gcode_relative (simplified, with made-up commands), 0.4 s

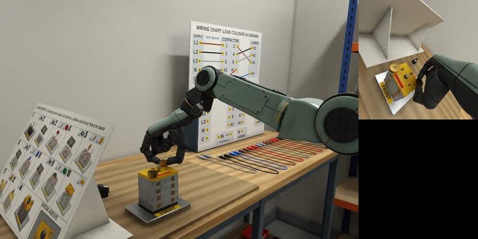R 665 266 124, 0 0 -100, 66 76 0, 8, tips 18 37 129, 24 75 130, 8 54 76, -13 50 69. Base. Camera -62 516 399, 91 -37 -19, -37 -93 2

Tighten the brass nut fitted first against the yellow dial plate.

G91 G1 X-0.1 Y0.1 Z0.2 A0.3 B-0.1 C-14.5 S0.0
M100 (thumb) 1.3 -0.4 -0.8
M100 (ring) 0.0 0.9 -1.5
